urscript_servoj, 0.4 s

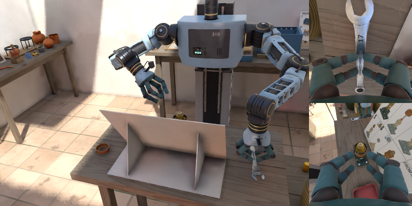R joints 34 60 -26 119 -81 71 -123, 454 -142 997, 19 72 -67, 97 -26 0, 30, tips 19 -23 131, 19 23 131, -19 23 131, -19 -23 131. L joints 72 33 -72 64 -107 90 -53, 588 242 848, 0 0 -100, 14 -99 0, 8, tips 19 12 109, 19 -12 109, -19 -12 109, -19 11 108. Torso joints 659. Base. Camera 1336 197 1503, -80 -34 -50, -34 94 -9
servoj([0.6000, 1.0411, -0.4453, 2.0771, -1.4155, 1.2473, -2.1449]) # right
rq_move(188) # right
set_thumb([0.019, -0.023, 0.131]) # right
set_index([0.019, 0.023, 0.131]) # right
set_middle([-0.019, 0.023, 0.131]) # right
set_ring([-0.019, -0.023, 0.131]) # right
servoj([1.2520, 0.5818, -1.2631, 1.1233, -1.8681, 1.5626, -0.9251]) # left
rq_move(237) # left
set_thumb([0.019, 0.012, 0.109]) # left
set_index([0.019, -0.012, 0.109]) # left
set_middle([-0.019, -0.012, 0.109]) # left
set_ring([-0.019, 0.011, 0.108]) # left
set_torso([0.659])
set_base([0.000, 0.000, 0.0000])

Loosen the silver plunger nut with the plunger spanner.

rq_move(187) # right
servoj([1.2593, 0.7931, -1.2308, 1.6551, -1.7740, 1.6997, -0.9298]) # left
rq_move(255) # left
set_thumb([0.019, 0.005, 0.104]) # left
set_index([0.019, -0.001, 0.101]) # left
set_middle([-0.019, -0.002, 0.102]) # left
set_ring([-0.019, 0.001, 0.101]) # left
